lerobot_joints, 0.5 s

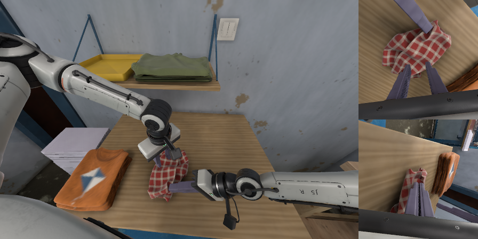R joints 86 25 -122 113 -71 7 47, 309 111 899, -12 81 -57, -14 56 82, 2. L joints 113 41 -120 127 88 -72 -33, 375 181 949, 11 9 -99, -89 45 -6, 37. Torso joints 405. Base. Head 20 40. Camera 150 30 1384, 72 26 -64, 34 -94 0
{"right_j1.pos": 86.0, "right_j2.pos": 25.2, "right_j3.pos": -122.0, "right_j4.pos": 112.7, "right_j5.pos": -71.0, "right_j6.pos": 7.4, "right_j7.pos": 46.7, "right_grip.pos": 1, "left_j1.pos": 113.1, "left_j2.pos": 40.6, "left_j3.pos": -120.5, "left_j4.pos": 127.0, "left_j5.pos": 87.9, "left_j6.pos": -71.9, "left_j7.pos": -33.0, "left_grip.pos": 29, "t1.pos": 404.9, "forward.pos": 0.0, "left.pos": 0.0, "turn_left.pos": 0.0, "pan.pos": 20.2, "tilt.pos": 40.1}

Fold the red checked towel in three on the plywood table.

{"right_j1.pos": 86.2, "right_j2.pos": 25.3, "right_j3.pos": -122.0, "right_j4.pos": 112.8, "right_j5.pos": -71.0, "right_j6.pos": 7.4, "right_j7.pos": 46.8, "right_grip.pos": 0, "left_j1.pos": 112.4, "left_j2.pos": 37.2, "left_j3.pos": -121.8, "left_j4.pos": 120.3, "left_j5.pos": 86.7, "left_j6.pos": -71.0, "left_j7.pos": -52.8, "left_grip.pos": 32, "t1.pos": 403.6, "forward.pos": -0.1, "left.pos": 0.0, "turn_left.pos": 0.0, "pan.pos": 20.3, "tilt.pos": 39.9}
